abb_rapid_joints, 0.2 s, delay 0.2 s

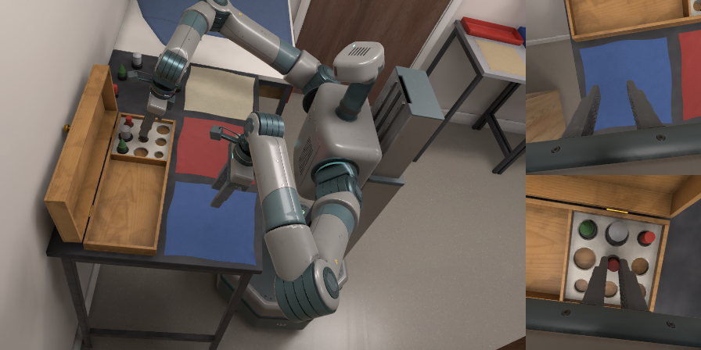R joints 109 18 -93 98 -87 87 -100, 628 -16 67, 25 0 -97, 0 -100 0, 18. L joints 134 59 -91 133 -62 97 -105, 409 277 179, 24 0 -97, 0 -100 0, 44. Torso joints 463. Base. Camera 510 915 1054, -19 -62 -76, -97 2 23
T_ROB_R: MoveAbsJ [108.7,18.3,-93.5,97.9,-86.5,87.1,-100.4], vmax, fine, tool0;
T_ROB_R: g_MoveTo 18.1;
T_ROB_L: MoveAbsJ [134.1,59.2,-91.3,133.3,-62.1,97.0,-104.5], vmax, fine, tool0;
T_ROB_L: g_MoveTo 44.2;
Set_torso [462.8];
Set_base [0.0,0.0,0.0];

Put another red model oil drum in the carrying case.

T_ROB_R: MoveAbsJ [107.4,18.4,-94.2,98.7,-87.9,86.1,-99.7], vmax, fine, tool0;
T_ROB_R: g_MoveTo 14.5;
Set_base [0.1,0.0,0.0];
